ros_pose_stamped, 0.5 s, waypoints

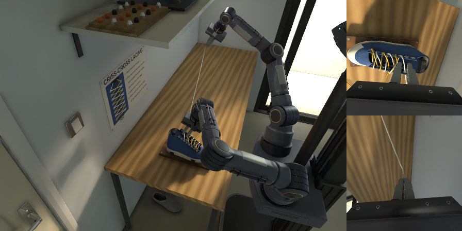R 533 -527 480, 43 -30 -85, 89 0 45, 3. L 536 -27 187, 36 -3 -93, 93 -7 36, 13. Base. Camera 363 818 1047, 21 -73 -65, -96 -28 0
right_pose: {position: {x: 0.5326, y: -0.5271, z: 0.4795}, orientation: {x: 0.706, y: 0.655, z: 0.058, w: 0.263}}
right_gripper: {position: 0.0029}
left_pose: {position: {x: 0.5357, y: -0.0273, z: 0.1867}, orientation: {x: 0.720, y: 0.669, z: 0.126, w: 0.135}}
left_gripper: {position: 0.0127}
base: {forward: 0.0000, left: 0.0000, turn_left: 0.000}

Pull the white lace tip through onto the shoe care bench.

right_pose: {position: {x: 0.5336, y: -0.5502, z: 0.4937}, orientation: {x: 0.706, y: 0.654, z: 0.057, w: 0.266}}
right_gripper: {position: 0.0032}
left_pose: {position: {x: 0.5251, y: -0.0260, z: 0.2026}, orientation: {x: 0.720, y: 0.669, z: 0.126, w: 0.135}}
